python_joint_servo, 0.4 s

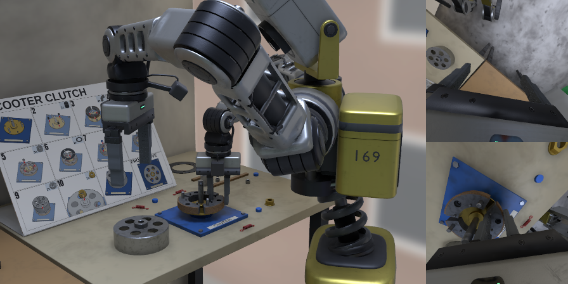R joints 93 67 -114 134 -105 74 147, 298 -239 52, 0 0 -100, -98 -21 0, 28. L joints -13 129 34 123 -50 82 -133, 319 248 297, 0 0 -100, 0 100 0, 110. Torso joints 434. Base. Camera -76 1138 618, 26 -92 -28, -96 -27 -1
right.servo_j([1.615, 1.176, -1.990, 2.346, -1.826, 1.289, 2.561])
right.gripper.move(0.028)
left.servo_j([-0.234, 2.250, 0.594, 2.155, -0.870, 1.426, -2.324])
left.gripper.move(0.110)
torso.move(0.434)
base.move(0.000, 0.000, 0.000)

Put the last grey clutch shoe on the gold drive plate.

right.gripper.move(0.043)
